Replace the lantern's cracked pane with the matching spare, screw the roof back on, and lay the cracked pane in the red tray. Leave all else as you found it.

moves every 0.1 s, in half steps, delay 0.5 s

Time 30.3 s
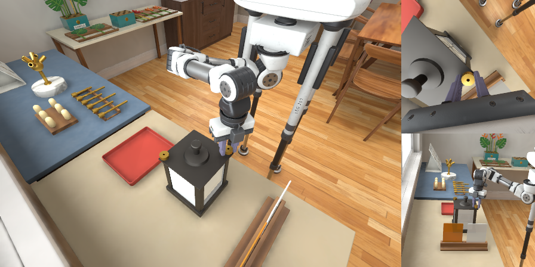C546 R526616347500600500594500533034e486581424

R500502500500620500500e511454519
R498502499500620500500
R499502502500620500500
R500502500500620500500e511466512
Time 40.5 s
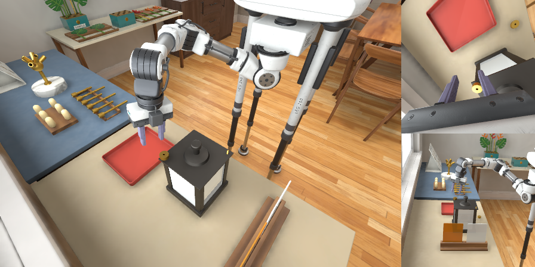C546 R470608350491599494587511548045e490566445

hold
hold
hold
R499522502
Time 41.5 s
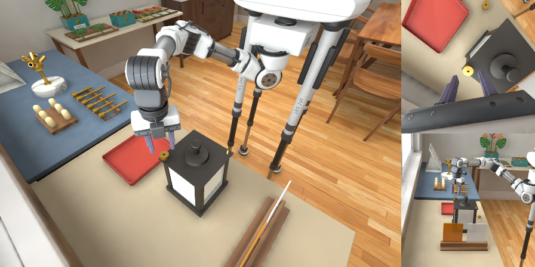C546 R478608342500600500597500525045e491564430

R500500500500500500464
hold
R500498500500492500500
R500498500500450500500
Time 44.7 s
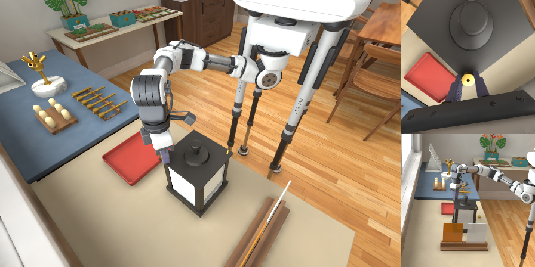C546 R478617342500600500547500412027e486579430

hold
R500500500500500500511
hold
hold
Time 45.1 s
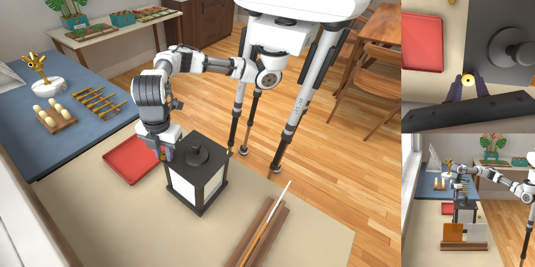C546 R478617342500600500595500469027e485582429

hold
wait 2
R500500500500508500500
R500500500500548500500
R500500500500594500500
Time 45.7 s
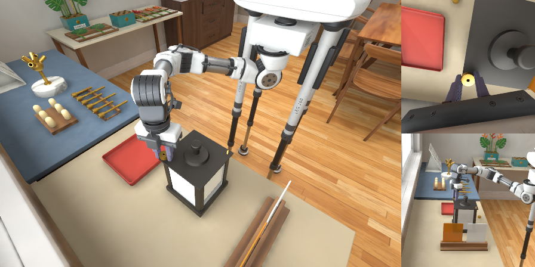C546 R478617342500600500596500472031e485582429

R500498500500622500500
R500498500499628502500
R500500500500628500500
R500500500500628500500
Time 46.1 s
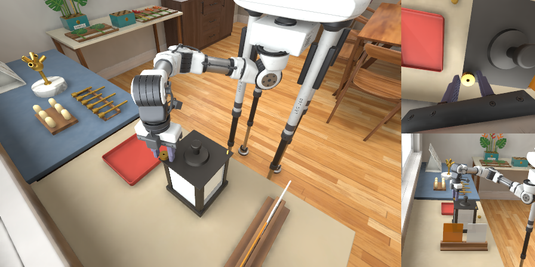C546 R478617342500600500595500468038e485582429

R498500499500630500500e508472506
R500500500500630500500
R500498500499628502500
R500500500500628500500
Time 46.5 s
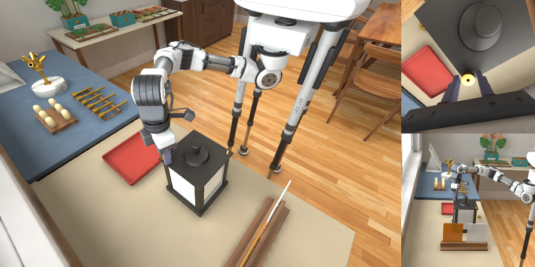C546 R478617342500600500542500409038e486579430

R500500500500628500500
R500500500500630500500
R500500500500628500500e505488504
R500500500499628502500e502496501
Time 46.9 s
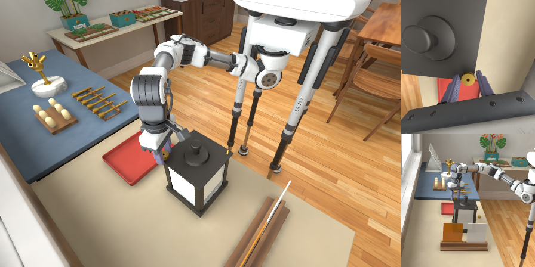C546 R478617342500600500456500410038e487574430

R500500500500628500500
R500500500500630500500e500500500
R500498500500630500500
R500500500500628500500e497506500
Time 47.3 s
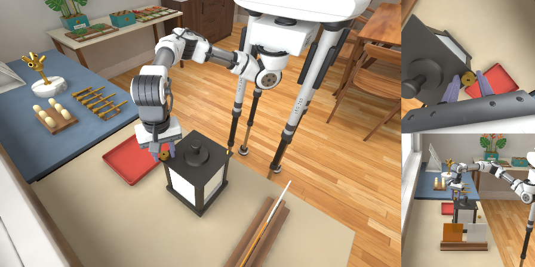C546 R478617342500600501403500477038e489569431

R499500502500628500500e499502502
R500500500500628500500e499504502
R500502500500628500500e498504499
R500500500500628500500
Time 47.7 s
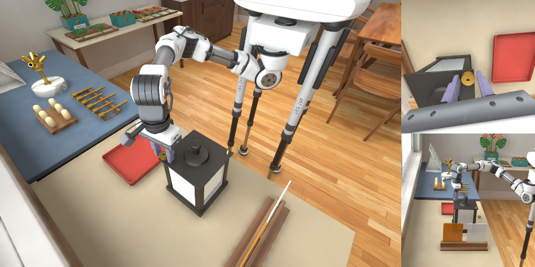C546 R478617342500600500420500560038e489568431

R500500500500630500500e498504499
R500498500500630500500e498502499
R500500500500628500500
R500500500500620500462
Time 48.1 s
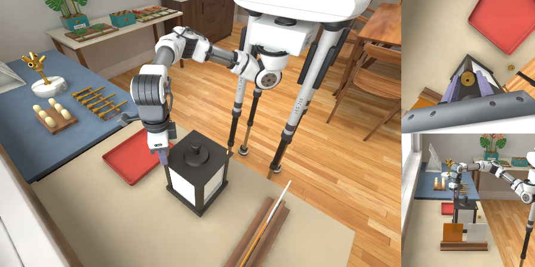C546 R478617342500600500496500600038e489568431

R500500500500580500500
R500500500500534500500
hold
hold
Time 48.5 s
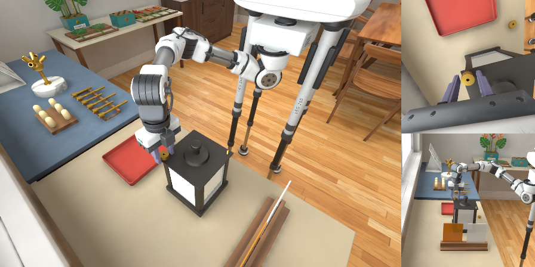C546 R478617342500600500574500567038e489569431

hold
R500500500500492500500
R500500500500450500500
R500500500500404500500
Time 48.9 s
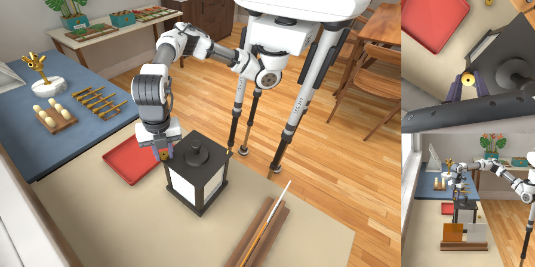C546 R478617342500600500596500526027e490565431

R500500500500376500500
R500500500500370500500
R500500500500370500500e488536496
R500500500500370500500
R500500500500370500500
